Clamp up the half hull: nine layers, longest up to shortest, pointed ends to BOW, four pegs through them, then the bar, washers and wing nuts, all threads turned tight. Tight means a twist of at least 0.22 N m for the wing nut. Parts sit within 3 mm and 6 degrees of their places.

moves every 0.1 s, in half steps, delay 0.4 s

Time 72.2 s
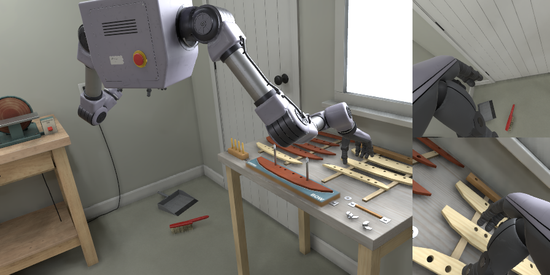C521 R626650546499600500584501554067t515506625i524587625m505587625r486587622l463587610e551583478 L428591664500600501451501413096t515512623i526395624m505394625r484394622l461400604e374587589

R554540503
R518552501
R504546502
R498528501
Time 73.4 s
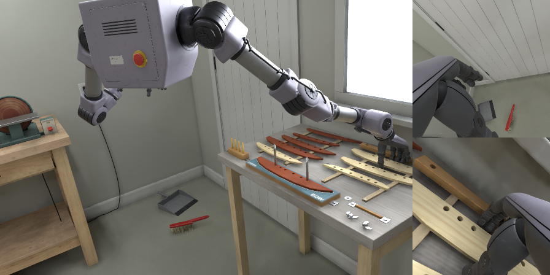C521 R654660546500600500585500553067t515506625i524587625m505587625r486587622l463588610e564576511 L428591664500600501451501413096t515512623i526395624m505394625r484394622l461400604e374587589

Rt500504500i500495500m500495500r500495500l499503498
Rt500504500i500495500m500495500r500495500l499504498
Rt500504500i500495500m500495500r500495500l498508498
Rt500504500i500495500m500495500r500495500
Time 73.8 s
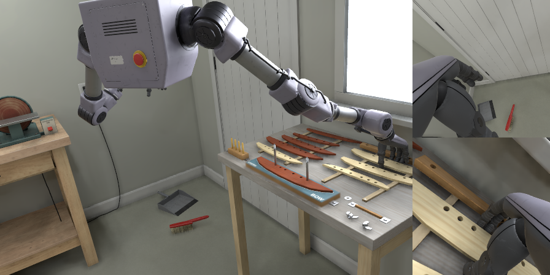C521 R654660546500600500585500553057t515510625i524582625m505582625r486582622l465580611e564576511 L428591664500600501451501413096t515512623i526395624m505394625r484394622l461400604e374587589

Rt500502500i500499500m500499500r500495500
Rt501521497i499491499m500496499
Rt503538490i499483496m500492497r500496499l499500500
Rt504547484i498477494m500488496r500494499l500499500
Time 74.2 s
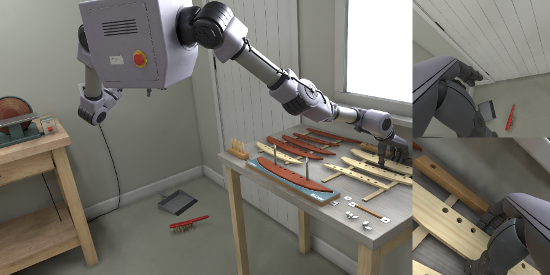C521 R654660546500600500585500553049t515512625i523577626m505576626r487576622l464585610e564576511 L428591664500600501451501413096t515512623i526395624m505394625r484394622l461400604e374587589

R500482500
R497456500t504546483i498473493m500485496
R475446497l500499500
R439450497l500499500
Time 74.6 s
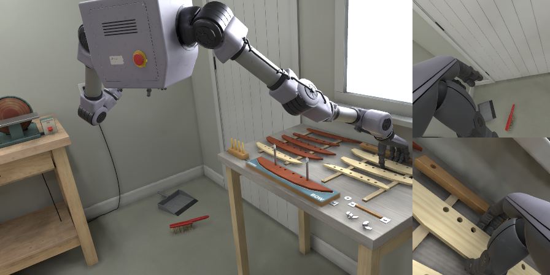C521 R654660546500600500585500553046t516516624i523577625m505576625r487576622l464586610e564576511 L428591664500600501451501413096t515512623i526395624m505394625r484394622l461400604e374587589

R406462498
R392466499
R390468500
R392470499
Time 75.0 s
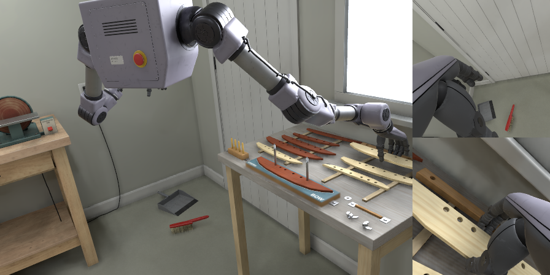C521 R648650546500600500585500553045t515516624i523577626m505576625r487576622l464585610e560580494 L429591664500600501451501413096t515512623i526395624m505394625r484394622l461400604e374587589

R386472498
R388472497
R392472499
R392472499
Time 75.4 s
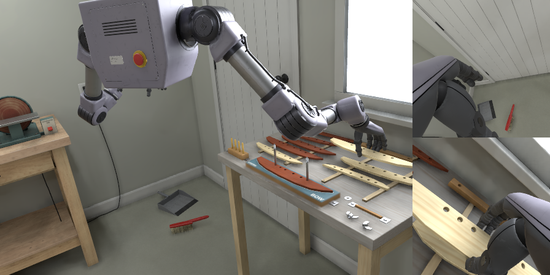C521 R626643546501600500585499553045t515516624i523577626m505576625r487576622l464585610e551581473 L428591664500600501451501413096t515512623i526395624m505394625r484394622l461400604e374587589

R388470500
R389472499
R390472500
R389474499
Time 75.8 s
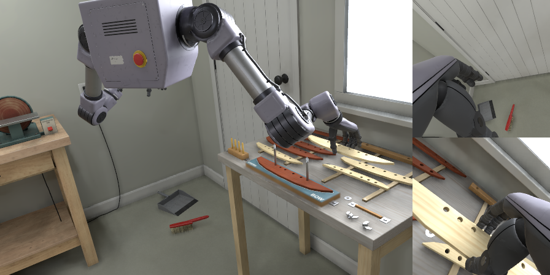C521 R603637546501600500585499552045t515516624i523577626m505576625r487576622l464585610e542580461 L429591664500600501451501413096t515512623i526395624m505394625r484394622l461400604e374587589

R389476499
R388476500
R400484500
R426496500
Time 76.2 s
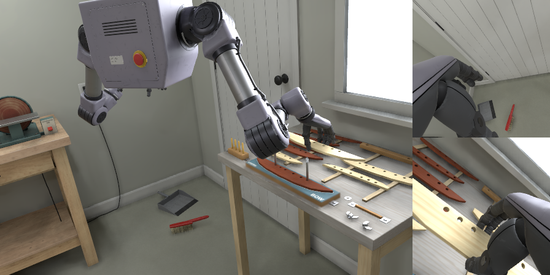C521 R580631545501600500585499552045t515516624i523577626m505576625r487576622l464585610e524585457 L428591664500600501451501413096t515512623i526395624m505394625r484394622l461400604e374587589

R454504500500498500500
R480504501
hold
hold
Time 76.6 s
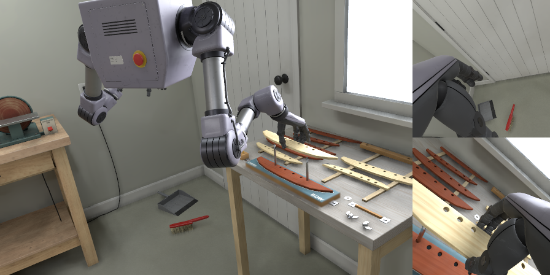C521 R560627545500600500585500552045t515516624i523577626m505576625r487576622l464585610e494591465 L428591664500600501451501413096t515512623i526395624m505394625r484394622l461400604e374587589

hold
R502510499498500504500
R503520498496498508500
R504520499
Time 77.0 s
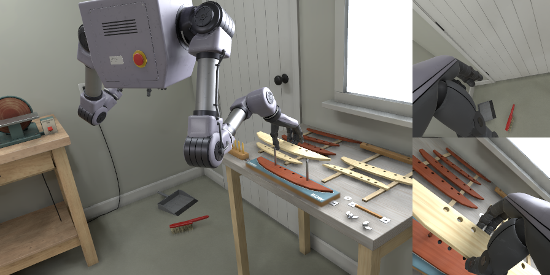C521 R557628545501600500585499553045t515516624i523577626m505576625r487576622l464585610e489591466 L429591664500600501451501413096t515512623i526395624m505394625r484394622l461400604e374587589

R502514499
R498512501
R498510501
R500506500
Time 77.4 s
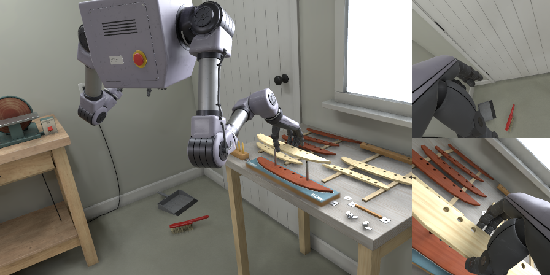C521 R558631544497600499584503554045t515516624i523577626m505576625r487576622l464585610e492592465 L429591664500600501451501413096t515512623i526395624m505394625r484394622l461400604e374587589

hold
hold
R500500500
R500500500498500501500
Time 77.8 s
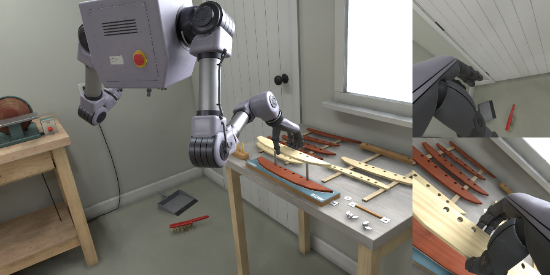C521 R557633545497600499584503554045t515516624i523577626m505576625r487576622l464585610e492591465 L428591664500600501451501413096t515512623i526395624m505394625r484394622l461400604e374587589

R502506503497500505500
R505512503493500511500
R507514502493500511500
R504514502
R501516502500500500500
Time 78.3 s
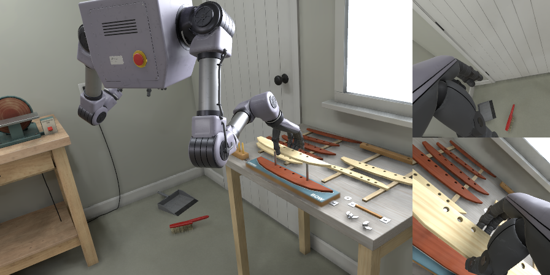C521 R557633545495600498584505554045t515516624i523577626m505576625r487576622l464585610e493592466 L428591664500600501451501413096t515512623i526395624m505394625r484394622l461400604e374587589

R500520500502500496500
R499532498505500491500
R496546498507500489500
R496560498504500492500
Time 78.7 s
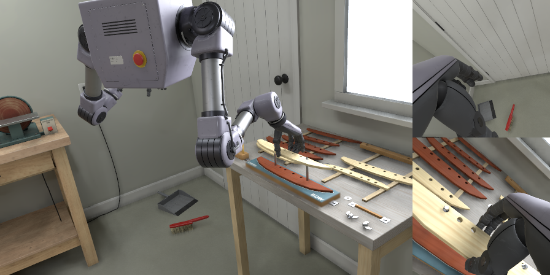C521 R558637545491599495584511553045t515515624i523576626m505576625r487575622l464585610e496593467 L428591664500600501451501413096t515512623i526395624m505394625r484394622l461400604e374587589

R499564498502500496500
R499556498
R499538498
R500520500
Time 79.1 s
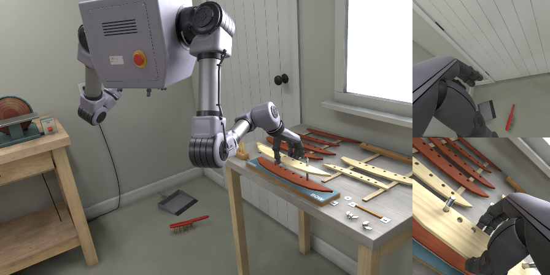C521 R557645545497600498584504554045t515515624i523576626m505576625r487575622l464585610e491592467 L428591664500600501451501413096t515512623i526395624m505394625r484394622l461400604e374587589

hold
hold
hold
Rt502525495i499487498m500493499r500496499
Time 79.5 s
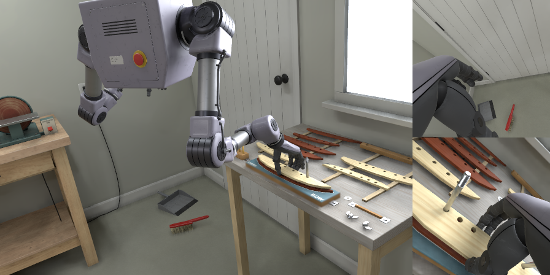C521 R557654545497600498584503554045t515515624i523576626m505576625r487575622l464585610e490592468 L428591664500600501451501413096t515512623i526395624m505394625r484394622l461400604e374587589

Rt499500500i500499500m500499500r500499500
Rt500499500i500501500m500501500r500501500l500501500
hold
Rt500501500i500501500m500501500r500501500l500502500
Rt500500499m500501500r500502500
Rt500496500i500504500m500505500r500505500l499504499
Rt500493499i501508499m500508499r499508500l499507498
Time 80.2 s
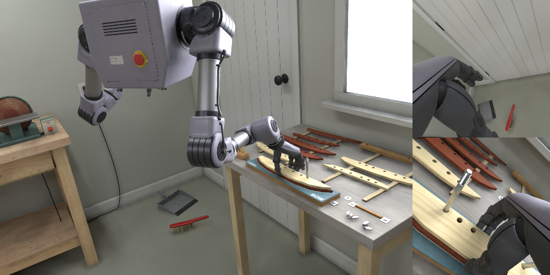C521 R557654545497600498584503554050t515513625i523578626m505577626r487576622l464585610e490592468 L428591664500600501451501413096t515512623i526395624m505394625r484394622l461400604e374587589

Rt500495500m500506499r499506500
Rt500499500i500503500m500502500r500502500
R500488500t500502500i500499500m500499500l500502499
R501464502l500501500
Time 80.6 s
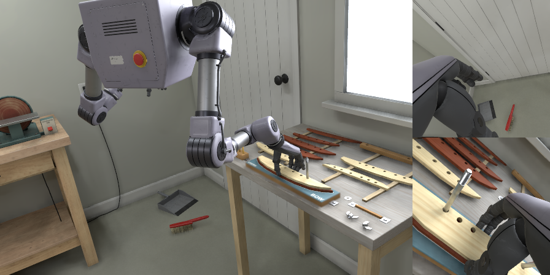C521 R557654545497600498584503554055t515511624i524580626m505581626r486580622l463589609e490592468 L428591664500600501451501413096t515512623i526395624m505394625r484394622l461400604e374587589

R510452523t500502500i500498500l500501500
R524456555l500500501
R535468582502502499500l500498501
R542478594
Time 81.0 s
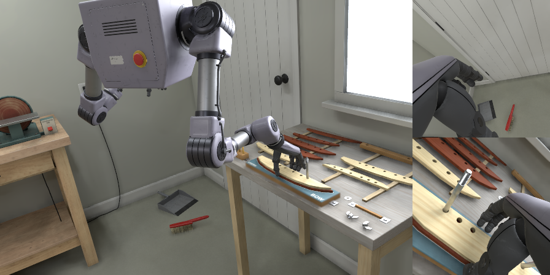C521 R557653545497600498584503554061t515508624i524585625m505584625r486584622l463591608e490592467 L428591664500600501451501413096t515512623i526395624m505394625r484394622l461400604e374587589

R542494594l500498501
R543504599500502497500
R542512597l501497501
R539514594502502499500
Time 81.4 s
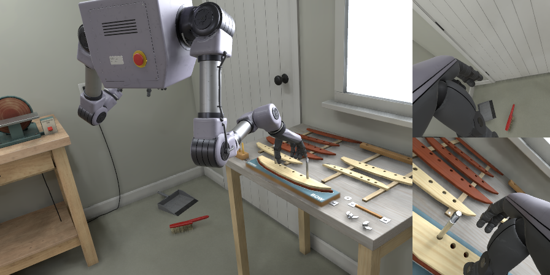C521 R563644557498600499585502553059t515510624i524583625m505584625r486584622l463591608e495598482 L428591664500600501451501413096t515512623i526395624m505394625r484394622l461400604e374587589

R542514594l501497500
R542514594502502499500l500500499
R542514594l500498500
R542514594500502497500l500498500
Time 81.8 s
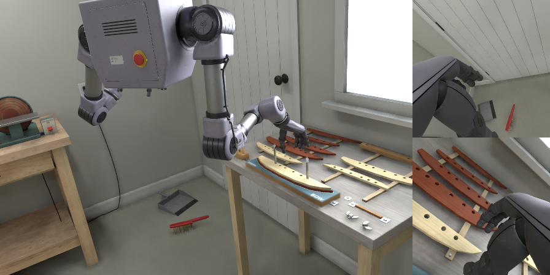C521 R571646577498600499585502552059t515510624i524583625m505584625r486584622l463588609e502601503 L428591664500600501451501413096t515512623i526395624m505394625r484394622l461400604e374587589

R536510584
R527508566
R515506539502502499500
R508504517
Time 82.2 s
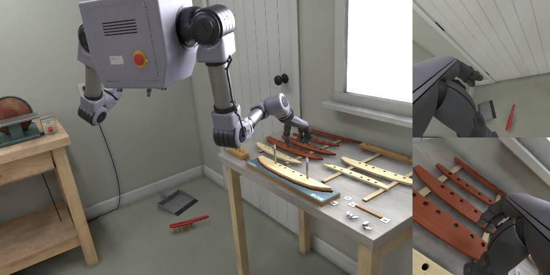C521 R580649597499600499586501551059t515510624i524583625m505584625r486584622l464586609e511598522 L428591664500600501451501413096t515512623i526395624m505394625r484394622l461400604e374587589

R502502503502500499500
hold
R499500498
B498504500
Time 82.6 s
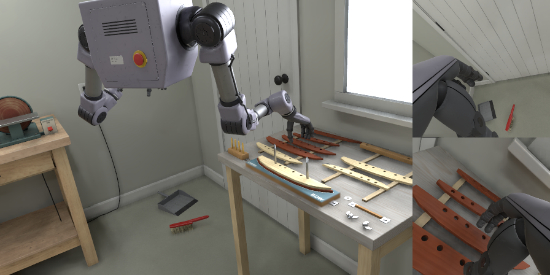C521 R585650609500600499587501550059t515510624i524583625m505584625r486584622l464584610e516595532 L428591664500600501451501413096t515512623i526395624m505394625r484394622l461400604e374587589

B492514500
B485524500
B483528501
B487521501
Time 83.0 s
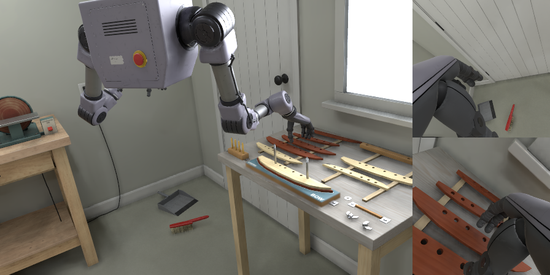C521 R585650609500600500586500550059t515510624i524583625m505584625r486584622l464584610e515595531 L428591664500600501451501413096t515512623i526395624m505394625r484394622l461400604e373587589

hold
hold
hold
hold
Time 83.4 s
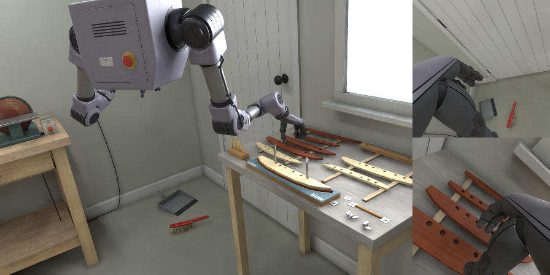C521 R573651609500600500586500551059t515510624i524583625m505584625r486584622l464584610e504595531 L417591663500600501451501413096t515512623i526395624m505394625r484394622l461400604e362587588

hold
hold
R501516502t500499500i500501500m500501500r500501500l500502500
R500532503t500498500i500502500m500502500r500502500
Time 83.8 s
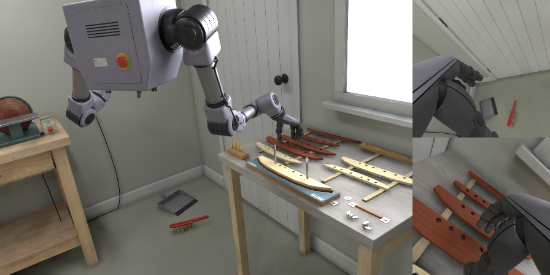C521 R573650609500600500586500550059t515510624i524583625m505584625r486584622l464584610e504595531 L416591663500600501451501413096t515512623i526395624m505394625r484394622l461400604e362587588

R498536501
R498532501
R501528502
R501524502
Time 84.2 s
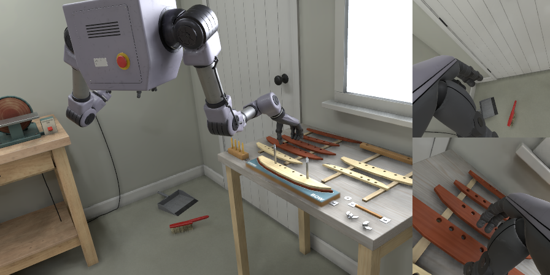C521 R573652609500600500586500550059t515510624i524584625m505584625r486584622l464585610e504595532 L416591663500600501451501413096t515512623i526395624m505394625r484394622l461400604e362587588

R500512500
hold
hold
Rt500505500i500496500m500497500r500497500l501497500
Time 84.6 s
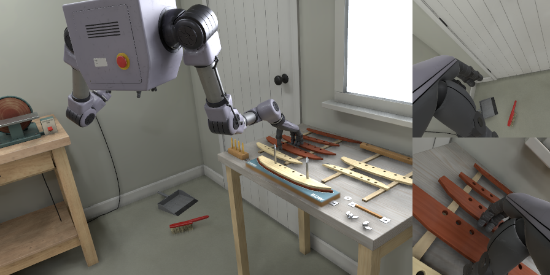C521 R573659610500600500586500551062t515508624i524585625m505586625r486585622l464586610e505594533 L416591663500600501451501413096t515512623i526395624m505394625r484394622l461400604e362587588

Rt500506500i500495500m500495500r500495500l501496500
Ri500495500m500495500l501496500
Rt500505500i500495500m500495500r500495500l501496500
Rt500504500i500495500m500495500r500495500l501496500
Rt500504500i500495500m500495500r500495500l501496500
